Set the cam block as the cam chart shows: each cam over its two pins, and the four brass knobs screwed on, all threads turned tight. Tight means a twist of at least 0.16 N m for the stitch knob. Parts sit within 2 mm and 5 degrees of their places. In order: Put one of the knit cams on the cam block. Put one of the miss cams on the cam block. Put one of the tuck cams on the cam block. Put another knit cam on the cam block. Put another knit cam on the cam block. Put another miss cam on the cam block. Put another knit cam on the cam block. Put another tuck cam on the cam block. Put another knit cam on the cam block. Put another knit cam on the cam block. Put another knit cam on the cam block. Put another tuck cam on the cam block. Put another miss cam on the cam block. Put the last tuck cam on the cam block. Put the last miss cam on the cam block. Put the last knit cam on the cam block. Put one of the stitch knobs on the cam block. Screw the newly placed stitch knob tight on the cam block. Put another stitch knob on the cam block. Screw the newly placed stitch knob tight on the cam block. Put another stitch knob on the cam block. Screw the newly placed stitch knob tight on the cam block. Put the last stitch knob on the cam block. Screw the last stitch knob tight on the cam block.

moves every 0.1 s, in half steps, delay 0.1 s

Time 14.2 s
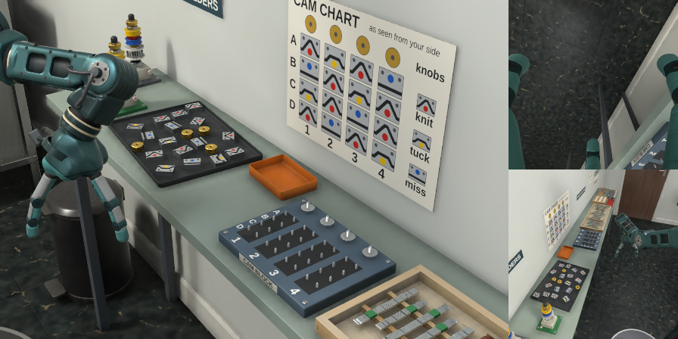C530 R430656483500600500591500542148t500416653i573542653m427542653e386590517

hold
R500494500
R500480500e500482500
R500464500e500464500
R500452500e500456500
R498452501e498458501
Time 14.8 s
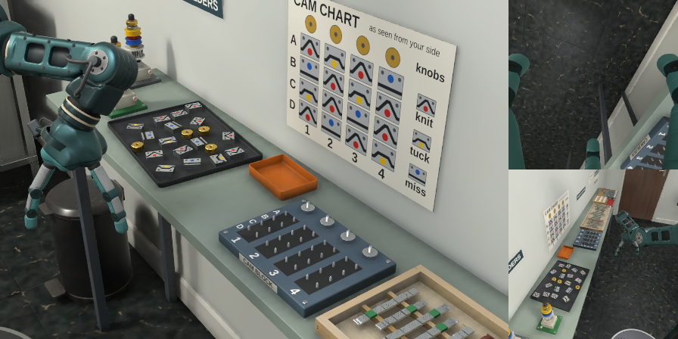C530 R430649483500600500591500542148t500416653i573542653m427542653e386584517

R498458501e500458500
R500472500e502458499
hold
R500498500
hold
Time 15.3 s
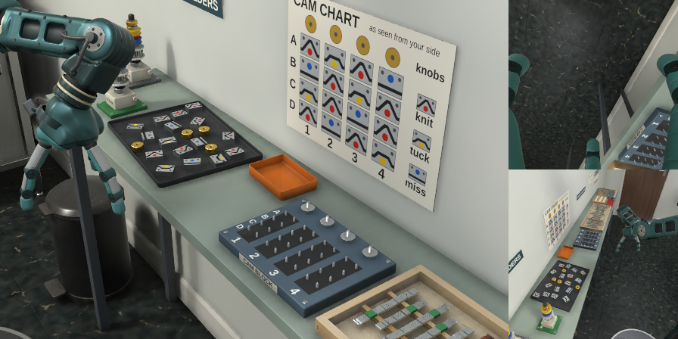C530 R430643483500600500591500542148t500416653i573542653m427542653e386577517

hold
hold
R502506513498490501500t500504500i497498500m503498500
R503514525495480504500t500509500i492495500m508495500
R501518539493472508500t500512500i490494500m510494500
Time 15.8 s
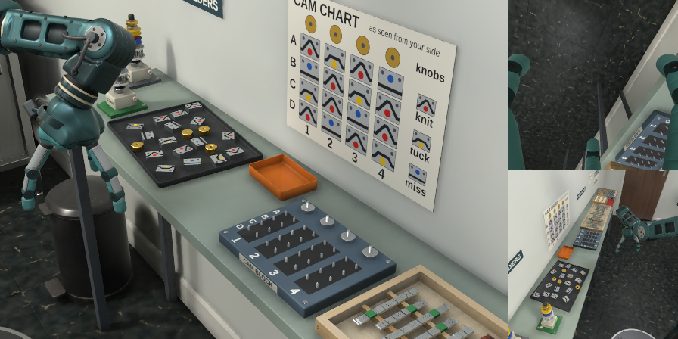C530 R430645486498600498586503550138t500422653i567539653m433539653e386579520

R499518549491468509500t500510500i491495500m509495500
R494518563489464510500t500507500i491495500m509495500
R488518572488462512500t500505500i491495500m509495500
R482518582486460513500t500505500i491495500m509495500
R478518588484458512500t500506500i491495500m509495500
